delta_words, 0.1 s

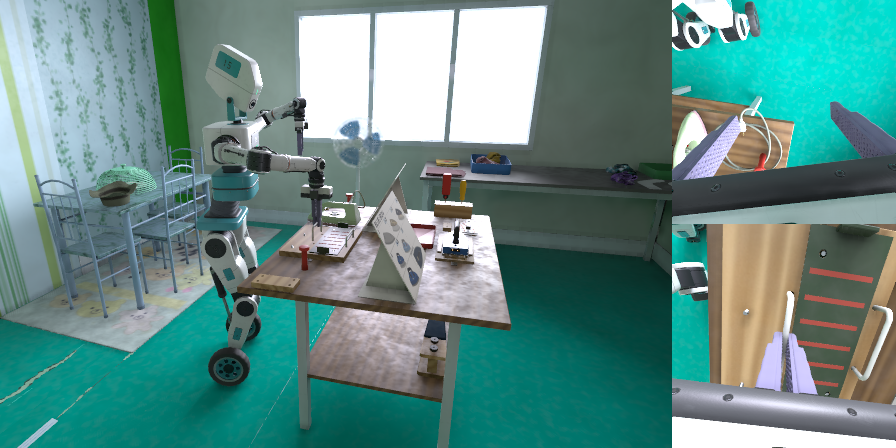R -83 585 1735, 0 100 0, 96 0 -27, 7. L -199 370 2365, 0 100 0, -2 0 100, 128. Base. Camera 679, 0 32 95, 100 0 0

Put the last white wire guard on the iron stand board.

R right 2 down 3 near 1 close 7 L right 0 B500500500
